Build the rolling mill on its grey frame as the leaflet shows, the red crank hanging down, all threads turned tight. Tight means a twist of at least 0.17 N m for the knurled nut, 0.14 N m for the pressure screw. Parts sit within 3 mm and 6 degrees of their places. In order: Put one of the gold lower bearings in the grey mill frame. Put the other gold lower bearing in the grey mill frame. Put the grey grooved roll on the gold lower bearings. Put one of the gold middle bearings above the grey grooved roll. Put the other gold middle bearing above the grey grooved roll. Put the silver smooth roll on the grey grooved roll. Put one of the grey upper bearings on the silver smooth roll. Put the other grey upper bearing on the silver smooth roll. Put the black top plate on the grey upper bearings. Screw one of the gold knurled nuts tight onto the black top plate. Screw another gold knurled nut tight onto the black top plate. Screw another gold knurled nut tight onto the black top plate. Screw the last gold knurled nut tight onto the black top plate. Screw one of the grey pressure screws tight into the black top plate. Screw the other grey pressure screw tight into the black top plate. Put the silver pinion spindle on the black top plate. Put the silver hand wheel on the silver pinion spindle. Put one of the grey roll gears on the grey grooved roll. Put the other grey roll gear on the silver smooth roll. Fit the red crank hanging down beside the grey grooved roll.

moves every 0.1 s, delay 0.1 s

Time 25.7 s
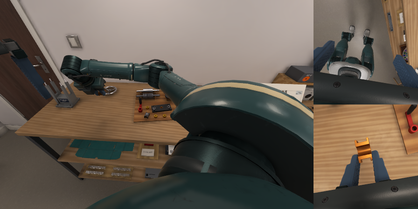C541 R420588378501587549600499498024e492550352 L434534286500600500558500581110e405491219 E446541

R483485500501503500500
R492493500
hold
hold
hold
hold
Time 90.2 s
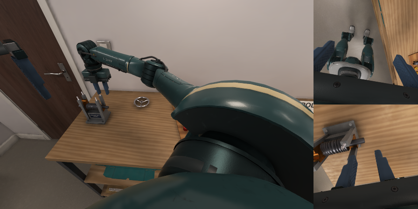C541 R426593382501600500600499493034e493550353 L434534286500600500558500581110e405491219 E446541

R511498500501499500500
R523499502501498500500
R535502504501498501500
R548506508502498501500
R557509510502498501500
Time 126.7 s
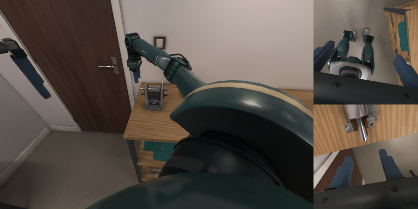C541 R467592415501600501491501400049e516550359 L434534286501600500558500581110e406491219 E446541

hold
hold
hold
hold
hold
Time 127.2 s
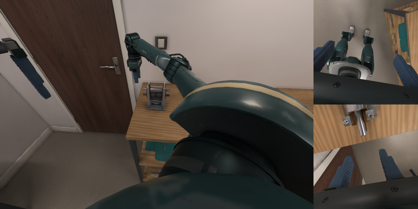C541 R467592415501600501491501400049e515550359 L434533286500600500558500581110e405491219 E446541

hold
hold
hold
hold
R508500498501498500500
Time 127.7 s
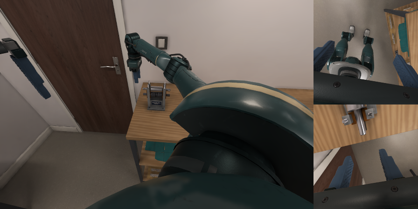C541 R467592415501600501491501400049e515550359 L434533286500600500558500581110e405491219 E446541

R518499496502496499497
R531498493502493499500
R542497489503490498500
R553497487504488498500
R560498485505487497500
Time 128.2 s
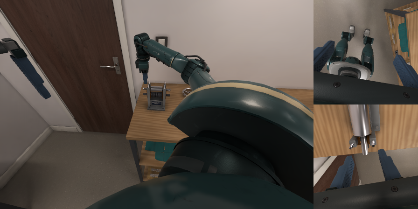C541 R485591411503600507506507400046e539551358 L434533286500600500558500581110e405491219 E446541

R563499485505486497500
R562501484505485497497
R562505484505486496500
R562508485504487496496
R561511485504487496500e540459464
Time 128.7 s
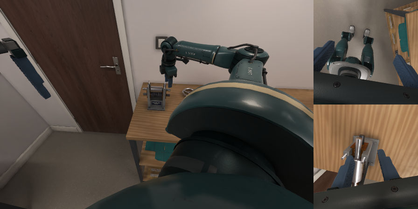C541 R519593402507598518533515407042e573533344 L434533286500600500558500581110e405491219 E446541

R560514485504487495500e532463463
R561516485504487494500e525467464
R561517485504487494497e520471465
R560517486504487495500e517477467
R560517486505488494500e514482469
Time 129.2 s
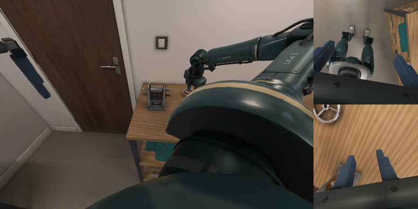C541 R552602394510596528556518419039e586516324 L434533286500600500558500581110e405491219 E446541

R560517485505488494500
R559517485504488494500
R559517485504488494500
R560518486504488493500
R560518486504488493500e507501484
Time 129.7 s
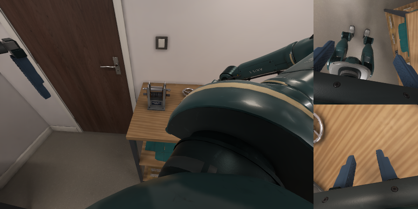C541 R585612386513591538575516436039e591510311 L434533286500600500558500581110e405491219 E446541

R560517485503488492500e507504487
R560517484503488492500
R560516485504489492497
R554514487504490492500e514522481
R549513489503490493500e522539462
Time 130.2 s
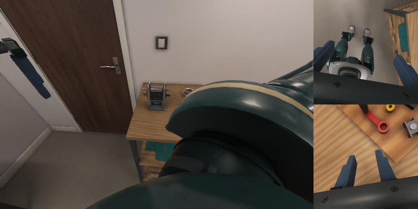C541 R617621378516586548589508454036e596516304 L434533286500600500558500581110e405491219 E446541

R547513488502491494500
R546514487502491493500
R539513489502491494500
R527509492501494496500
R516505495500496497500
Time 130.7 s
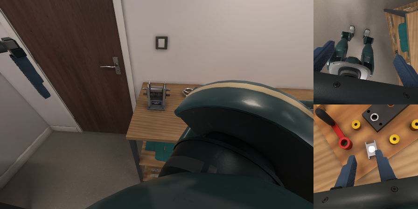C541 R638628372516583553595502468036e602541285 L434533286500600500558500581110e405491219 E446541

R507502498500498498500
hold
hold
R499502501
R498505502
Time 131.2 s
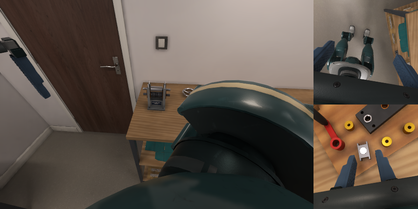C541 R640628372517583554595500470036e602543285 L434533286500600500558500581110e405491219 E446541

R498509502
R498513502500501500500
R499515502
R500514501
R499510500
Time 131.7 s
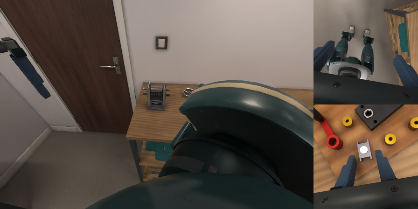C541 R639635372517583554595500469036e602548287 L434533286500600500558500581110e405491219 E446541

R500507500
R500503500
hold
R500500500500500499473
R500500500
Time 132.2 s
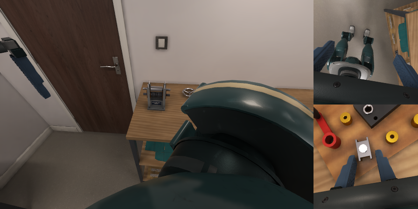C541 R639637372518582554595500469033e602549288 L434533286500600500558500581110e405491219 E446541

R500500500500500500500
hold
hold
R500500500
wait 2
R498495500
R494488501498500501500
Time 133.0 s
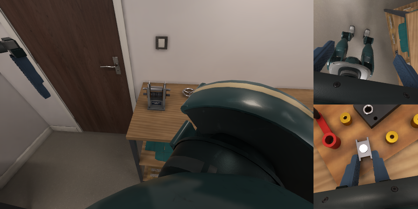C541 R639637372518582554595500469024e602547288 L434533286500600500558500581110e405491219 E446541

R483481504493499502500
R470478506489498504500
R455480508485498505500e495461527
R444485509482498506500
R437493510480497506500
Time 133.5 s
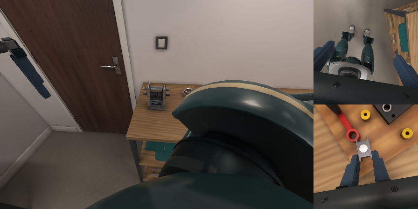C541 R623627375512592537596500471024e600529300 L434533286500600500558500581110e405491219 E446541

R435498511481497506500
R433500512483497505500e485495538
R434500512485497505500e485503536
R434500513488497504500e484504533
R434500514492497502500e484507531
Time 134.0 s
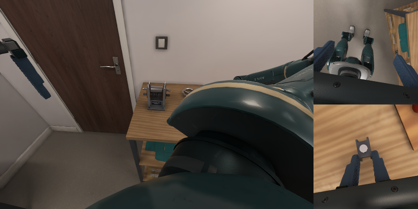C541 R588626381501600506597500476024e591525320 L434533286500600500558500581110e405491219 E446541

R435499514496497501500
R437496515499498501500
R440488514500498501500
R444479514500497500500
R448468513
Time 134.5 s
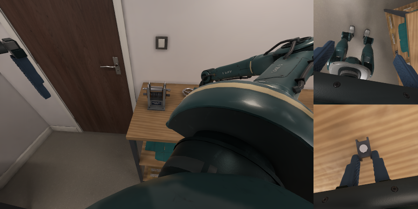C541 R554623388500600500598500481024e583529333 L434533286500600500558500581110e405491219 E446541

R452459511501498501500e493510510
R454454511502498501500
R455453511503498500500
R455454511505498499500
R455457513507498499500
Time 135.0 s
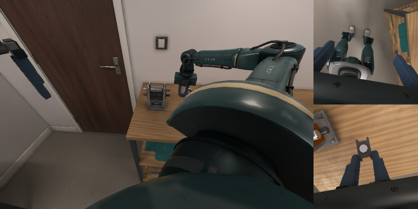C541 R528600395501600504599500485024e577534340 L434534286500600500558500581110e405491219 E446541

R452466515511498499500
R448476517516498498500
R444489519522497497500
R441499520525497497500
R447504518523498498500
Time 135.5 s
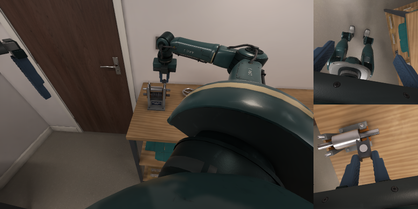C541 R500586404504594533599500489024e561541351 L434534286500600500558500581110e405491219 E446541

R457507515519498498500
R472507510514498499500
R485506505508499499500
R494503502
hold
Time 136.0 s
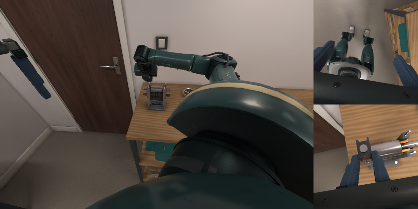C541 R482589410505582557600499492024e551547355 L434534286500600500558500581110e405491219 E446541

hold
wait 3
R501500500
hold
hold
hold
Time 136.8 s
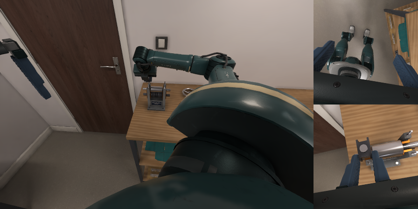C541 R483589410505582557600499492024e551547355 L434534286500600500558500581110e405491219 E446541

R500501500502500500500
R500503499503500500500
R501506499503500500500
R501509499504499500500
R500511499503499500500
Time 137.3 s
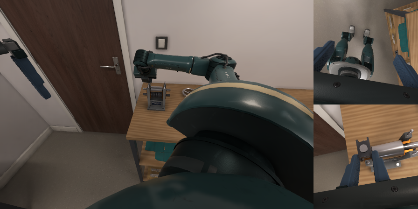C541 R483592410505579561600500492024e552547355 L434534286500600500558500581110e405491219 E446541

R500512499502500499500
R500510500
R499506500501500500500
R500503500
hold
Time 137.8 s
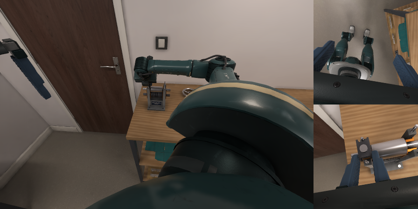C541 R483596410505578562600500493024e552548355 L434534286500600500558500581110e405491219 E446541

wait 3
R499500500
R499502500
R500504500
R500505500
R500505500
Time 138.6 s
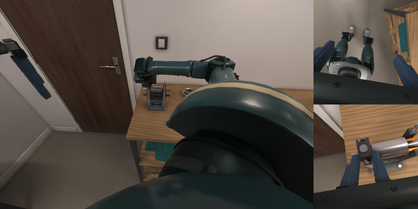C541 R483598410505578562600500492024e552549355 L434534286500600500558500581110e405491219 E446541

R500506500
R500506500
R500505500
R500505500
R500506500
